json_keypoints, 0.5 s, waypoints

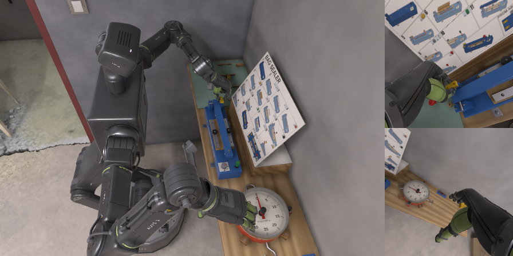R 343 -478 428, 0 0 -100, 100 0 0, 96, tips 15 -12 123, 21 106 124, 4 106 125, -13 107 122, -28 104 102. L 448 209 127, 1 -1 -100, -99 -13 -1, 4, tips 15 -34 124, 16 -59 125, 7 -45 62, -10 -43 56, -22 -42 51. Base. Camera 233 -730 1095, 5 62 -79, 100 -5 3
{"right": {"points": [342.8, -478.3, 547.9, 284.7, -478.5, 427.9, 400.7, -478.2, 427.9], "thumb": [15.0, -12.0, 123.1], "index": [21.1, 105.6, 124.2], "middle": [4.0, 106.3, 125.3], "ring": [-12.5, 106.7, 121.6], "little": [-28.1, 104.4, 102.2]}, "left": {"points": [446.6, 209.8, 246.9, 436.1, 207.6, 126.7, 459.5, 210.6, 127.0], "thumb": [15.0, -33.6, 123.8], "index": [15.6, -59.4, 125.3], "middle": [6.7, -45.0, 62.5], "ring": [-10.0, -43.1, 55.8], "little": [-21.8, -41.9, 50.7]}, "base": [0.0, 0.0, 0.000]}

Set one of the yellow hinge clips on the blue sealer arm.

{"right": {"points": [342.7, -478.2, 548.0, 284.7, -478.4, 428.0, 400.7, -478.2, 428.0]}, "left": {"points": [447.4, 209.9, 243.1, 438.7, 208.1, 123.0, 458.6, 210.6, 123.2], "thumb": [16.0, -46.5, 119.4], "index": [17.7, -45.9, 120.2], "middle": [6.7, -45.0, 62.4], "ring": [-10.1, -43.4, 55.7], "little": [-21.4, -41.5, 50.9]}}
